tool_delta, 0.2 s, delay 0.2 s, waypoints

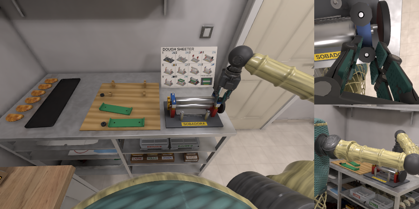R 343 466 510, 0 100 0, 92 0 -38, 25. Base. Head -19 45. Camera 1494, 0 71 70, 100 0 0

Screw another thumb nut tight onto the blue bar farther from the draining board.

R500500499500501563493 B500500500
